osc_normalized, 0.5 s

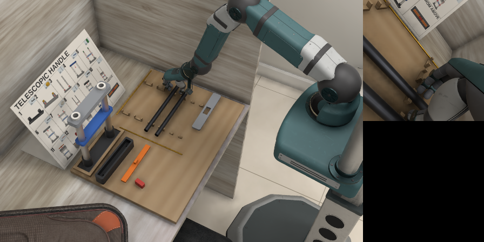R 642 -52 39, 2 -15 -99, 99 10 0, 32, tips 15 23 124, 22 69 126, 4 71 125. Base. Camera -82 989 1456, 34 -51 -79, -83 -56 1

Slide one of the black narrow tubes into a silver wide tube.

[0.000, 0.000, 0.000, -0.006, 0.006, -0.001, 0.66, 0.000, 0.031, 0.000, 0.000, -0.039, -0.001, 0.000, -0.040, 0.000, 0.000, 0.000, 0.000]
